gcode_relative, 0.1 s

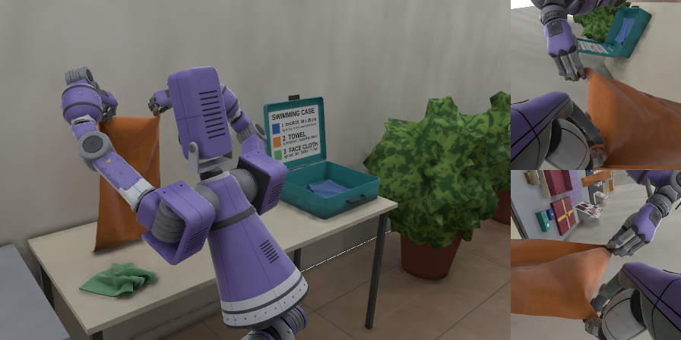R 567 -241 541, 74 -20 -65, 32 94 7, 0, tips 18 44 122, 23 57 126, 3 56 125, -12 51 121. L 626 -29 542, 55 -15 -82, 20 98 -5, 2, tips 16 -43 122, 21 -60 125, 4 -60 125, -13 -55 122. Base. Camera -730 958 922, 53 -78 -33, -82 -57 3

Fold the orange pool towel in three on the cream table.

T2 G91 G1 X0.0 Y0.0 Z0.0 A0.0 B0.0 C0.0 S0.0
T2 M100 (ring) -0.6 1.2 0.3
